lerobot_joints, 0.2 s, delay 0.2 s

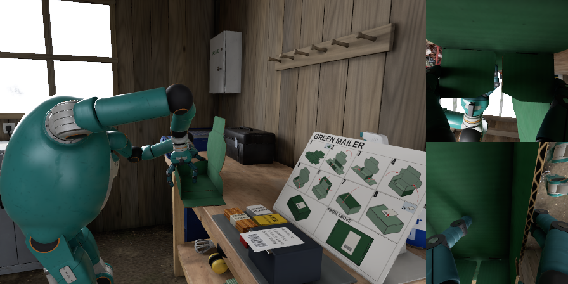R joints 110 42 -100 108 92 -58 -86, 420 -15 14, 9 11 -99, -99 12 -7, 82, tips 0 -50 145, 12 49 146, -12 49 147. L joints 45 31 -7 84 95 -91 -156, 488 99 44, -10 -88 -47, 99 -11 0, 126, tips 0 92 134, 12 -88 138, -12 -93 135. Torso joints 468. Base. Camera 187 -1156 375, 31 94 -16, 95 -31 1
{"right_j1.pos": 110.3, "right_j2.pos": 41.6, "right_j3.pos": -100.4, "right_j4.pos": 107.9, "right_j5.pos": 91.8, "right_j6.pos": -58.1, "right_j7.pos": -85.5, "right_grip.pos": 65, "right_thumb_x.pos": 0.0, "right_thumb_y.pos": -50.3, "right_thumb_z.pos": 145.3, "right_index_x.pos": 11.5, "right_index_y.pos": 48.6, "right_index_z.pos": 146.3, "right_middle_x.pos": -11.5, "right_middle_y.pos": 48.6, "right_middle_z.pos": 146.5, "left_j1.pos": 44.8, "left_j2.pos": 30.9, "left_j3.pos": -7.4, "left_j4.pos": 83.5, "left_j5.pos": 95.4, "left_j6.pos": -91.4, "left_j7.pos": -156.2, "left_grip.pos": 100, "left_thumb_x.pos": 0.0, "left_thumb_y.pos": 92.0, "left_thumb_z.pos": 133.5, "left_index_x.pos": 11.5, "left_index_y.pos": -87.8, "left_index_z.pos": 137.5, "left_middle_x.pos": -11.5, "left_middle_y.pos": -93.1, "left_middle_z.pos": 134.9, "t1.pos": 468.0, "forward.pos": 0.0, "left.pos": 0.0, "turn_left.pos": 0.0}

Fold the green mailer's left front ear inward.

{"right_j1.pos": 108.4, "right_j2.pos": 41.1, "right_j3.pos": -100.2, "right_j4.pos": 105.4, "right_j5.pos": 94.9, "right_j6.pos": -58.1, "right_j7.pos": -89.6, "right_grip.pos": 62, "right_thumb_x.pos": 0.0, "right_thumb_y.pos": -46.6, "right_thumb_z.pos": 146.6, "right_index_x.pos": 11.5, "right_index_y.pos": 47.8, "right_index_z.pos": 146.0, "right_middle_x.pos": -11.5, "right_middle_y.pos": 48.3, "right_middle_z.pos": 146.4, "left_j1.pos": 45.3, "left_j2.pos": 30.3, "left_j3.pos": -8.1, "left_j4.pos": 83.8, "left_j5.pos": 94.7, "left_j6.pos": -90.7, "left_j7.pos": -155.6, "left_grip.pos": 100, "left_thumb_x.pos": 0.0, "left_thumb_y.pos": 86.0, "left_thumb_z.pos": 137.5, "left_index_x.pos": 11.5, "left_index_y.pos": -75.0, "left_index_z.pos": 144.2, "left_middle_x.pos": -11.5, "left_middle_y.pos": -85.7, "left_middle_z.pos": 138.7, "t1.pos": 466.9, "forward.pos": 0.0, "left.pos": -0.1, "turn_left.pos": 0.0}
